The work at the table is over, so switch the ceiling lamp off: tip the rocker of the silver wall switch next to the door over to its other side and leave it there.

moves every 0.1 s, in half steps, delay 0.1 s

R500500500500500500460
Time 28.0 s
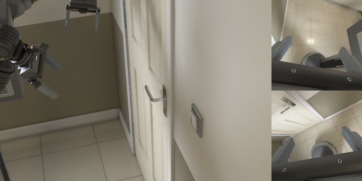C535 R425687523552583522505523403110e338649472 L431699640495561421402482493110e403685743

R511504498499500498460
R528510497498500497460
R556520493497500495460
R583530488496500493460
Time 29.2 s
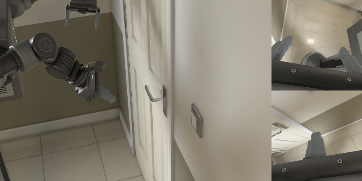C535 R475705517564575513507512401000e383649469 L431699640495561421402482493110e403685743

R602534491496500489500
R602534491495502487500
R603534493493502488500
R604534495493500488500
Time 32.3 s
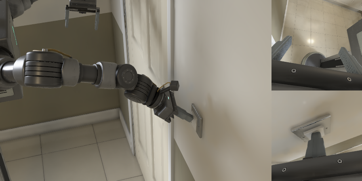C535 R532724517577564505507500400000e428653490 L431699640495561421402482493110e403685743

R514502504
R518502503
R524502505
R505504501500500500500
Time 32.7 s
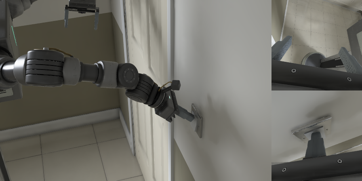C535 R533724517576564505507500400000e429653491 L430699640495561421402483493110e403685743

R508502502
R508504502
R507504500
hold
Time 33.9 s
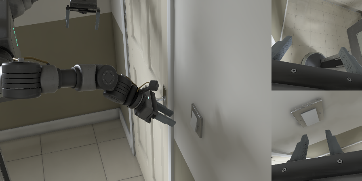C535 R511720513577563505507500400055e409654476 L431699640495561421402482493110e403685743

R440478493500500500540
R459488494499500503540
R474492495499500503526
R487496498
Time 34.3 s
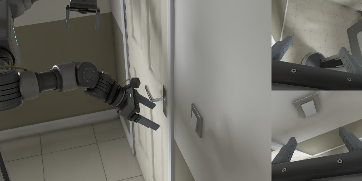C535 R501716511577563505507500400110e400656470 L432700640495561421402482493110e403685743

R496498500
hold
R500500500
hold
hold
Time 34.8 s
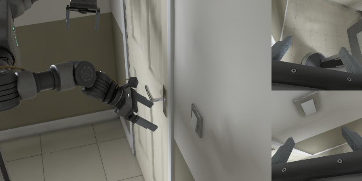C535 R501716511577564505507500400110e400656470 L432700640495561421402482493110e403685743

hold
hold
hold
hold
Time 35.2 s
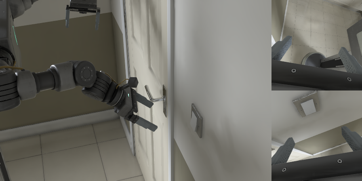C535 R501716511577564505507500400110e400656470 L431699640495561421402482493110e403685743

hold
hold
hold
hold
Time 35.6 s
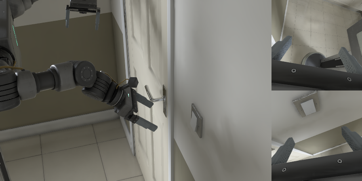C535 R501716511577564505507500400110e400656470 L432699640495561421402482493110e403685743

done
